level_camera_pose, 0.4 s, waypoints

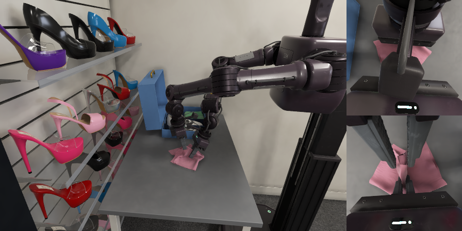R 106 610 845, -42 91 -5, -11 0 99, 8. L 66 551 841, 25 97 2, 10 0 -99, 20. Base. Camera 629, 1 42 91, 100 -2 0
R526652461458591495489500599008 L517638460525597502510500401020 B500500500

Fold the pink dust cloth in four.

R526651461459591496489500599004 L517620453522597503515500401020
